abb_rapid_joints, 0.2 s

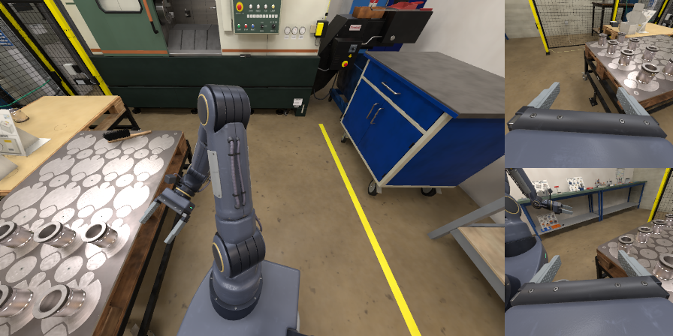R joints 44 18 2 126 52 75 29, 334 -201 435, 27 93 -26, 96 -28 -1, 110. L joints 59 14 -5 135 104 58 8, 376 406 392, 93 -8 -36, -11 -99 -5, 110. Torso joints 349. Base. Head -75 48. Camera -9 -78 952, 17 -64 -74, -97 -26 0
T_ROB_R: MoveAbsJ [43.9,17.6,2.1,125.8,51.6,74.7,29.0], vmax, fine, tool0;
T_ROB_R: g_MoveTo 110.0;
T_ROB_L: MoveAbsJ [58.8,14.4,-5.2,135.0,104.2,58.1,7.7], vmax, fine, tool0;
T_ROB_L: g_MoveTo 110.0;
Set_torso [349.4];
Set_base [0.0,0.0,0.0];
Set_head [-75.0,48.1];

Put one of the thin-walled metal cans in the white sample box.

T_ROB_L: MoveAbsJ [58.8,14.4,-5.3,135.0,104.2,58.1,7.7], vmax, fine, tool0;
Set_base [-1.8,-41.6,1.6];
